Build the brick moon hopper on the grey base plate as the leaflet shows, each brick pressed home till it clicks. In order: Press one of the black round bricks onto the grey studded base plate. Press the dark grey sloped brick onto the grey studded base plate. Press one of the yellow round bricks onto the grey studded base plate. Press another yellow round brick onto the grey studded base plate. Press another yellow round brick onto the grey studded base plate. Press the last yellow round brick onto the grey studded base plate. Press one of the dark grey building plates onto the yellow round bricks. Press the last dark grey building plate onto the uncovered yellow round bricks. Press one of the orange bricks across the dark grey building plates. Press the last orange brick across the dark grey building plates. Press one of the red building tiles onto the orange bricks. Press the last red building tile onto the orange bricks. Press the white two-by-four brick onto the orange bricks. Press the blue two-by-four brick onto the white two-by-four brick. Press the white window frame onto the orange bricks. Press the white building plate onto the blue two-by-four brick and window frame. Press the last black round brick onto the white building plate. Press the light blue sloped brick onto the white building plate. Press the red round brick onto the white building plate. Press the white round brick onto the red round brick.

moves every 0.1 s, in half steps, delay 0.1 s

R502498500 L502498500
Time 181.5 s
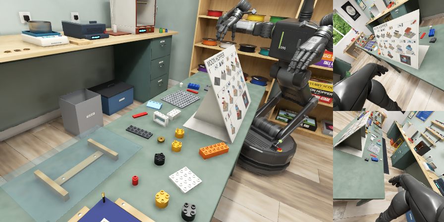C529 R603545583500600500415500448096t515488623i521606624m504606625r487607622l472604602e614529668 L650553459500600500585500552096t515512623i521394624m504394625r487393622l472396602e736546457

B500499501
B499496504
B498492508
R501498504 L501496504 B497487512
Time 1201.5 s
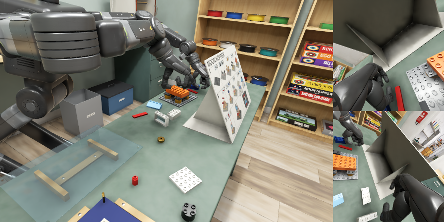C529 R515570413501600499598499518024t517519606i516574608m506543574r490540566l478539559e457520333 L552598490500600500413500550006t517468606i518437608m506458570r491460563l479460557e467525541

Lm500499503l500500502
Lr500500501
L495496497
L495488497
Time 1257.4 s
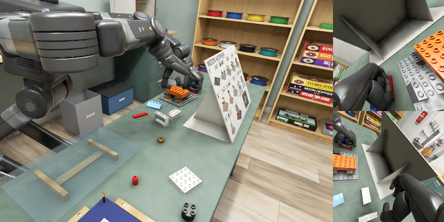C529 R515570413501600499598499518024t517519606i516574608m506543574r490540566l478539559e458520333 L546604493501600499414501550000t518461605i520450606m506456568r490459560l478460555e463528547

L531510480m500499498r500499498e526522460
L519510485
L505510493m500500499
L496506497r500500499
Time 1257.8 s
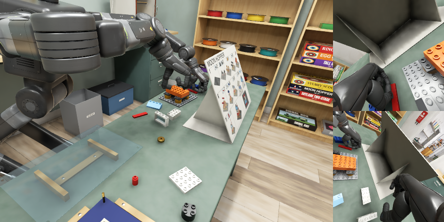C529 R515570413501600499598500517024t517519606i516574608m506543574r490540566l478539559e458520333 L552605490500600499414501550000t517461605i520450606m506455565r490458558l478459553e467529541

L494496499m500500499
L494484499t501496499
L494468499t501500500i500498500m500500502r500500501l501500501
L495458497t500507502i498489501r500500504l501502503
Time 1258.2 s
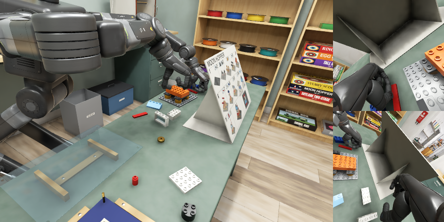C529 R515570413500600499598500518024t517519606i516574608m506543574r490540566l478539559e458520333 L552603490500600499414500550000t517461606i519450607m506455565r490458558l478459553e467528541

L495468497t500510499i498484500m500500506r500501504l500501505
Lt500511501i498486501m500501504r500503505
Li499492500m500500503r500502504l500500503
Lt500504501m500501505
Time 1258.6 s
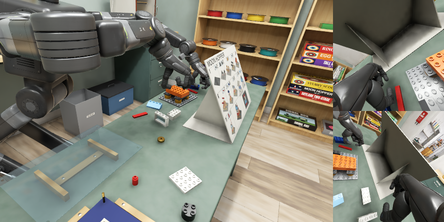C529 R515570413501600499598499518024t517519606i516574608m506543574r490540566l478539559e457520333 L552598490500600499414500550011t518471606i517434608m506456570r490460563l478461557e466526542

Lr500500502l501500502
L495496497r500499501
L495488497
L496474497500494500500
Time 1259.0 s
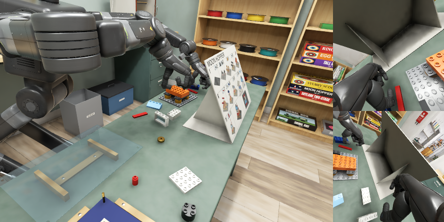C529 R515570413501600499598500518024t517519606i516574608m506543574r490540566l478539559e457520333 L552597490500600499414500550014t518474607i517432608m506457575r490460566l479461559e466526542

L496456497500486500500
L496450497502472500500e500460492
L495460497502456500500
L495476497502442500500
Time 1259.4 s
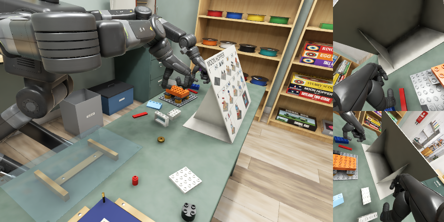C529 R515570413501600499598500518024t517519606i516574608m506543574r490540566l478539559e457520333 L552589491500600500408500538014t518474607i517432608m506457575r490460566l479461560e466520542

L495490497500436500500
L495498497500434500500
L495502497500432500500
L495502497500432500500e524494452
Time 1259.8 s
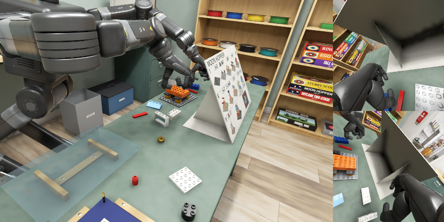C529 R515570413501600499598500518024t517519606i516574608m506543574r490540566l478539559e457520333 L552587490500600500400500495014t518474607i517432608m506457575r490460566l479461560e467512537

L495502497500430500500
L495500497500432500500
L495502497502436500500
L496502499502446500500
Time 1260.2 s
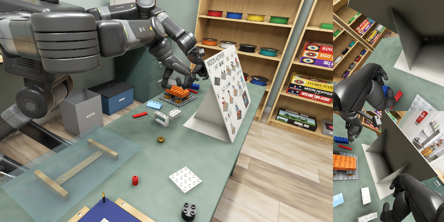C529 R515570413501600499598499518024t517519606i516574608m506543574r490540566l478539559e457520333 L551587490500600500413500450014t518474607i517432608m506457575r490460566l479461560e471510528

L496502497500458500500
L496508497500474500500
L496518499e510518482
L496522499
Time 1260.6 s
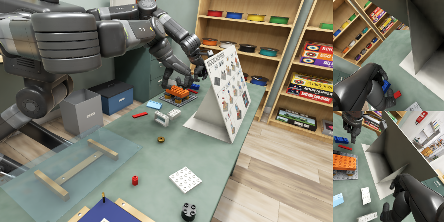C529 R515570413501600499598500518024t517519606i516574608m506543574r490540566l478539559e458520333 L551588490500600500429500430014t518474607i517432608m506457575r490460566l479461560e474512521

L496516499500500500500
L496510497
hold
hold
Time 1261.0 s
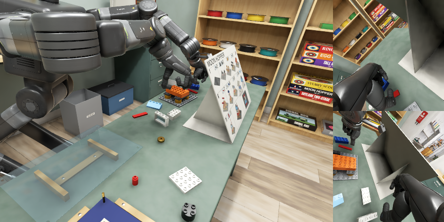C529 R515570413501600499598500518024t517519606i516574608m506543574r490540566l478539559e458520333 L551591490500600500429500429014t518474607i517432608m506457575r490460566l479461560e475513520

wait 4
L496492499t500495500i501505500
L496482499500502500500
L494464499500510500500i501505500
L494452501500520500500i500505500
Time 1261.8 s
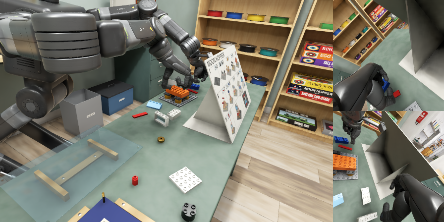C529 R515570413501600499598500518024t517519606i516574608m506543574r490540566l478539559e458520333 L551589490500600500428500430008t518470607i518436608m506457575r490460566l479461560e475513520

L489454502500536498500t500499500i500505500
L487468504500550498500t500498500i500505500e478484549
L485486505500560500500t500497500i501505500
L485494505500566500500t500496500i501505500
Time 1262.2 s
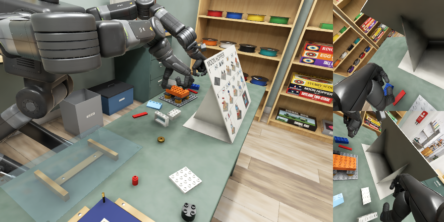C529 R515570413501600499598500518024t517519606i516574608m506543574r490540566l478539559e458520333 L549581491500600500412501452003t518467607i518442608m506457575r490460566l479461560e471507528

L483500505500568500500i501505500
L483500505500568500500t500497500i500505500
L483502503500568500500t500497500e477522546
L483502505500566500500t500497499e478522540
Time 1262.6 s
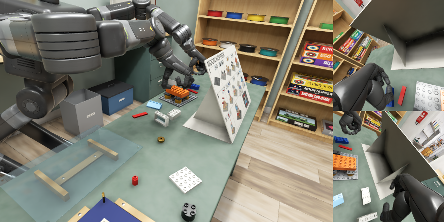C529 R515570413501600499598499518024t517519606i516574608m506543574r490540566l478539559e458520333 L547581493500600500400500498000t518464607i519448608m506457575r490460566l479461560e464508540

L483500503500564500500t500496499e483528533
L485504505500560500500t500495499e488536528
L489514504500548500500t500495500
L489528502500534500500t500499499i500502498m500500499
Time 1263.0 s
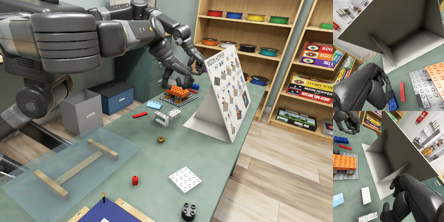C529 R515570413501600499598500518024t517519606i516574608m506543574r490540566l478539559e458520333 L544581494500600500408500539000t517460607i519448609m507457575r490460566l479461560e460512547

L490546498500518500500t501498498i501503497m500500497r500500498l500500498
L493558496500508500500i501503498r500500497
L495550497t500498499m500500497l500500497
L496532497t500498499m500500497r500500497
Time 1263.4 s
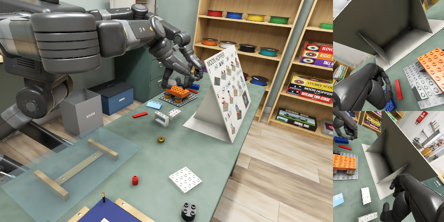C529 R515570413501600499598499518024t517519606i516574608m506543574r490540566l478539559e457520333 L544591494500600500414500550000t518460606i520449608m507457572r490460564l479460558e460518549

L496514497m500500497r499499498l500500498
L495506497
Lr500499499l500499499
hold
hold
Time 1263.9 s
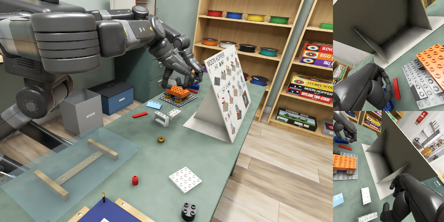C529 R515570413501600499598499518024t517519606i516574608m506543574r490540566l478539559e457520333 L544593494500600500413500550000t518460606i520449608m507457569r490459561l478460555e461520549

hold
hold
Lt500499499
hold
Li500502499
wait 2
L496514497
L496528497
L496540497e513524488
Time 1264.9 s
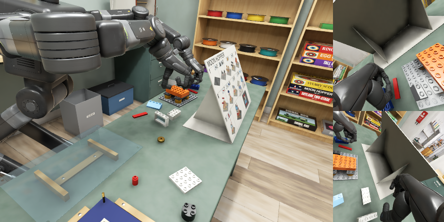C529 R515570413501600499598499518024t517519606i516574608m506543574r490540566l478539559e457520333 L544595494500600500413500550000t517461606i519449608m507457569r490459561l478460555e461520549

L495542497
L495536497
L495528497
L495522497
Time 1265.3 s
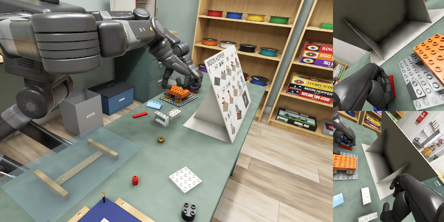C529 R515570413501600499598500518024t517519606i516574608m506543574r490540566l478539559e458520333 L544602494500600500414500550000t517461606i519449608m507457569r490459561l478460555e462523547

L495518495
L501512494
L508510491t500497498i500502499
L523510484t501496498m500499498r500500498l500500499
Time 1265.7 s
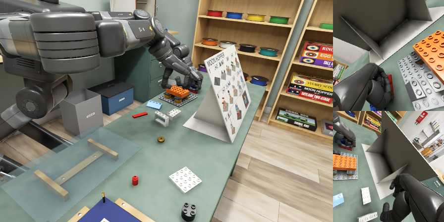C529 R515570413501600499598499518024t517519606i516574608m506543574r490540566l478539559e458520333 L545604494501600499413501550000t517461606i520450606m507457569r490459561l478460555e463525547

L533510478l500500498
L528510481t501495499i501502500m500500497r499499498
L517510487m500500498r499499498l500499498
L505508493
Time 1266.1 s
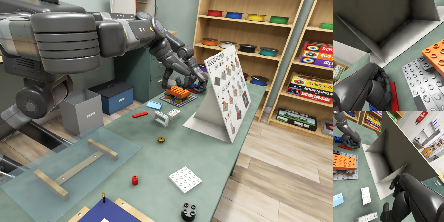C529 R515570413501600499598500518024t517519606i516574608m506543574r490540566l478539559e458520333 L551604491500600499413500550000t518461605i520450606m507456566r490458559l478459553e467528542

L497506495
L495496497
L495484497
L495468497t500501500i499499500m500500502r500500502l501501501e500490498
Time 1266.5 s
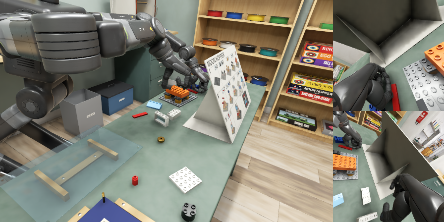C529 R515570413501600499598500518024t517519606i516574608m506543574r490540566l478539559e458520333 L552604490500600500414500550000t518460606i521450607m507456565r490458557l478459552e467528540

L495456497t500507501i498491500m500500506r500501505l501502503
L495468497t500512501i498485500m500501508r500501504l501502506
Lt500512500i498486500m500500506r500501506
Li498491500m499500504l500500504
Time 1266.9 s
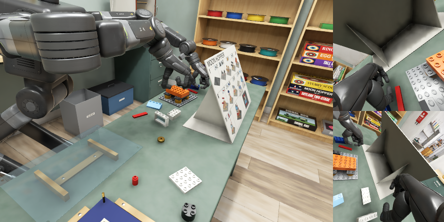C529 R515570413501600499598499518024t517519606i516574608m506543574r490540566l478539559e457520333 L552598490500600500413500550006t518469607i519438608m507457572r490459562l479461557e467524541

Lr500501503l500500502
Lm500500501
L495496497
L495488497
L495474497500494500500
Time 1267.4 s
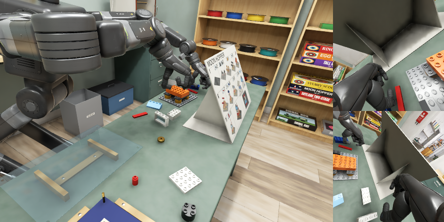C529 R515570413501600499598500518024t517519606i516574608m506543574r490540566l478539559e458520333 L552598490500600500413500550014t518474606i517432608m506456574r490460566l478461559e467524541

L496456497500486500500
L496452497500472500500
L495460497502456500500
L493478496502444500500
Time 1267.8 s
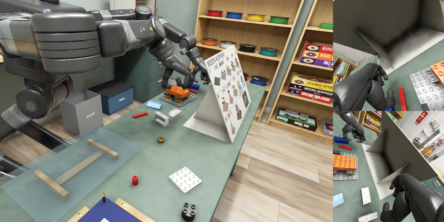C529 R515570413501600499598500518024t517519606i516574608m506543574r490540566l478539559e458520333 L552590491500600499409500541014t518474606i517432608m506456574r490460566l478461559e466519541

L495490497500436500500
L495498497500432500500e518500469
L495500497500430500500
L495502495500432500500
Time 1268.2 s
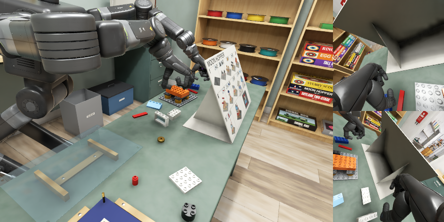C529 R515570413501600499598500518024t517519606i516574608m506543574r490540566l478539559e457520333 L552587491500600500400500500014t518474606i517432608m506456574r490460566l478461559e467512537

L495502497500432500500e527502448
L495500497500434500500
L495500497502436500500
L496500497502444500500
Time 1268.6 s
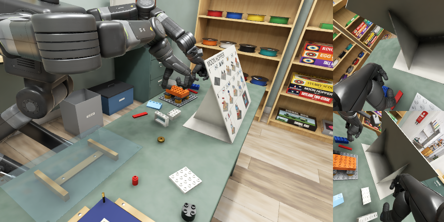C529 R515570413501600499598500518024t517519606i516574608m506543574r490540566l478539559e458520333 L551587490500600500411500455014t518474606i517432608m506456574r490460566l478461559e471511528

L496504499500458500500
L496508499500474500500
L496518499
L496520497
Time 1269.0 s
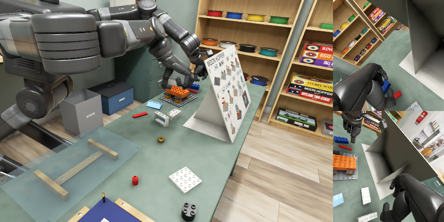C529 R515570413501600499598499518024t517519606i516574608m506543574r490540566l478539559e458520333 L551588490500600500429500430014t518474606i517432608m506456574r490460566l478461559e474513521

L496518497500500500500e506516491
L496510497
L496504499
hold
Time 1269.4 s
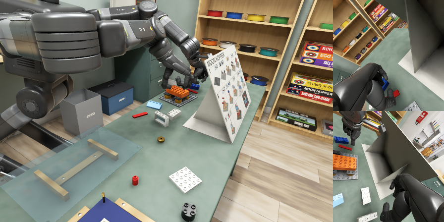C529 R515570413501600499598499518024t517519606i516574608m506543574r490540566l478539559e458520333 L551591490500600500429500429014t518474606i517432608m506456574r490460566l478461559e475514520

hold
hold
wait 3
L496492497t500495500i501505500
L496484497500502500500
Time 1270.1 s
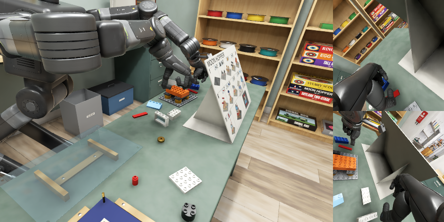C529 R515570413501600499598500518024t517519606i516574608m506543574r490540566l478539559e458520333 L551591490500600500429500429014t518474606i517432608m506456574r490460566l478461559e475514520

L496466499500510500500i501505500
L494452501500520500500i500505500
L489454502500536498500t500499500i500505500
L485468503500550500500t500498500i500505500e478488551
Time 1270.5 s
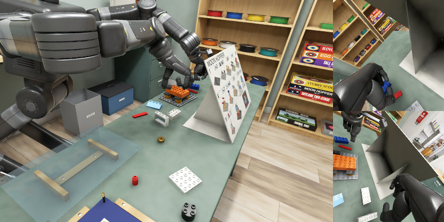C529 R515570413501600499598500518024t517519606i516574608m506543574r490540566l478539559e458520333 L551585491500600500425500434007t518469606i518438608m506456574r490460566l478461559e473511523

L485484505500562500500t500497500i501505500e475494556
L485494505500566500500t500496500i501505500
L483502505500568500500t500496500i501505500
L485500503500568500500t500497500i500505500
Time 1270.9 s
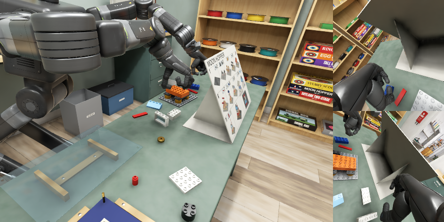C529 R515570413501600499598499518024t517519606i516574608m506543574r490540566l478539559e458520333 L548581492500600500405500468001t518466606i519444608m506456574r490460566l478461559e467507534

L485500505500566500500t500497500
L483500505500568500500t500497500e480526541
L483502505498566500500t500496500e483526533
L485502503498562498500t500496500
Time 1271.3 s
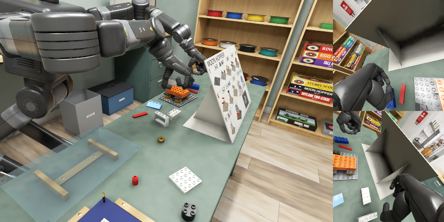C529 R515570413501600499598500518024t517519606i516574608m506543574r490540566l478539559e458520333 L546581493499600500401499515000t518462607i519449608m506456574r490460566l478461559e462511545

L487512502500546498500t500498499
L490530500500532500500t500498498i501503498m500500499r500500499l501500499
L492548498500518500500m500500497r500500497l501500498
L494560499l501500497
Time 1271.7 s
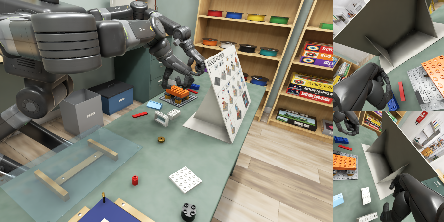C529 R515570413501600499598499518024t517519606i516574608m506543574r490540566l478539559e458520333 L544583494500600500412500547000t518460607i519448608m507456574r490460566l479461559e459515549

L495548497m500500497r500500497
L495532497m500500497r500499498l500499498
L496514497m500500497r500499498
Ll500499499
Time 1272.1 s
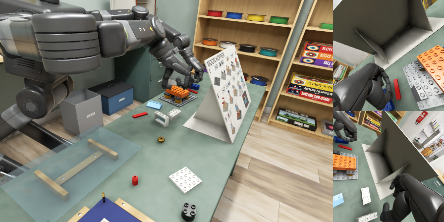C529 R515570413501600499598500518024t517519606i516574608m506543574r490540566l478539559e458520333 L544593494500600500413501550000t517460606i520449608m507456570r490460562l479461556e460520549

hold
L495500497
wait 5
L496514497
L496528499e510518490
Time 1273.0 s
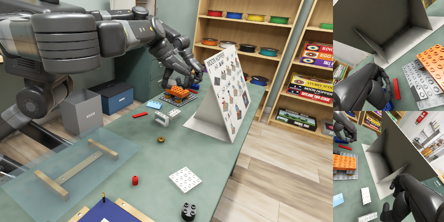C529 R515570413501600499598500518024t517519606i516574608m506543574r490540566l478539559e458520333 L544593494500600500413501550000t517460606i520449608m507456568r490459561l478460555e461521549

L495540497i500502499
L495540497
L495538497
L496530497
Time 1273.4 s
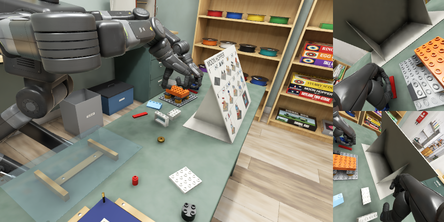C529 R515570413501600499598500518024t517519606i516574608m506543574r490540566l478539559e457520333 L544601494500600499413500550000t517461606i519449608m507456568r490459561l478460555e462523548

L495522497
L495518495
L499512494t500499499i500501499
L508510489
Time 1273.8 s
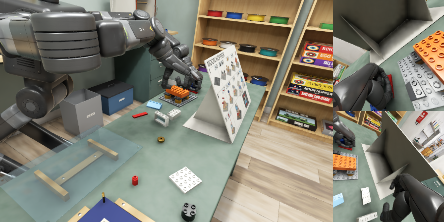C529 R515570413501600499598499518024t517519606i516574608m506543574r490540566l478539559e457520333 L544604494501600499413501550000t517461606i520450607m507456568r490459561l478460555e462525547

L522510484t501496498i501502499m500500499r500499499l500500499
L533510480502500502500m500499498r500499498l500500498
L528508481i500502500m500500497r500499497
L517508485t500496499m500499498l500499498
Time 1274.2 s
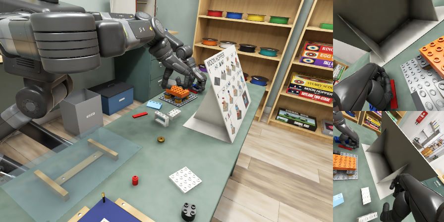C529 R515570413501600499598500518024t517519606i516574608m506543574r490540566l478539559e458520333 L550604491500600499413500550000t518461605i521450606m507456567r490458560l478460554e465527543

L505508493m500500498
L499506496
L495496497
L495484497e503494495
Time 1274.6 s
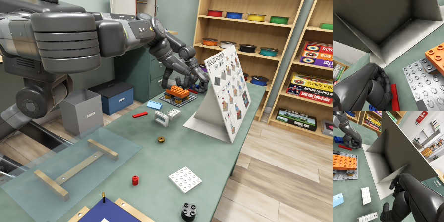C529 R515570413501600499598499518024t517519606i516574608m506543574r490540566l478539559e458520333 L552604490500600499413500550000t517461605i520450607m507456565r490458558l478459552e467529540

L495466497t501500500i500498500m500500502r500500501l501501501e500488498
L496456497t500507501i498489501m500502504r500502503l501501504
L494468499t500512502i498484501m500500506r500502507l501502506
Lt499511501i498486500m500500504l500501503
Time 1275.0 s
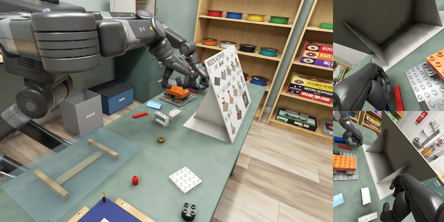C529 R515570413501600499598499518024t517519606i516574608m506543574r490540566l478539559e457520333 L552598490500600500413500550000t518464606i518443608m507457567r490459560l479460555e467525541

Lt500507500m499499506r500500504l500500502
Lr500500502l500500502
Lm500500503
L495496495
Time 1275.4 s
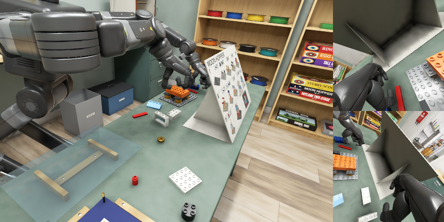C529 R515570413501600499598500518024t517519606i516574608m506543574r490540566l478539559e457520333 L552598491500600500413500550014t517473607i517432607m506456574r490460566l478461559e467524541

L495490495
L496474497500494498500
L496456499500486498500
L494450499500472500500
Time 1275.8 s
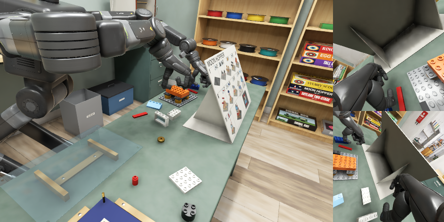C529 R515570413501600499598500518024t517519606i516574608m506543574r490540566l478539559e457520333 L552594490500600500412501548014t517473607i517432607m506456574r490460566l478461559e466523541

L493460496502456502500e505460483
L495478495502444500500e510458471
L495490495500436500500e515472466
L495498497500432500500e516502473
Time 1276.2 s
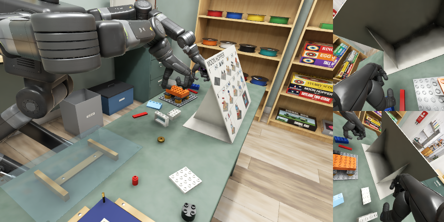C529 R515570413501600499598500518024t517519606i516574608m506543574r490540566l478539559e457520333 L552587490500600500402500518014t517473607i517432607m506456574r490460566l478461559e466513539

L494500499500432500500
L494504499500432500500
L496500497500432500500
L495500495500434500500
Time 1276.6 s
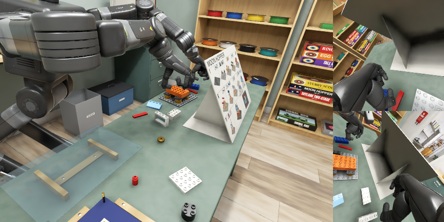C529 R515570413501600499598500518024t517519606i516574608m506543574r490540566l478539559e457520333 L551587491500600500404500471014t517473607i517432607m506456574r490460566l478461559e469512534

L495500495500436500500
L495502497502444500500e523512447
L496504499502458500500
L496508499500474500500
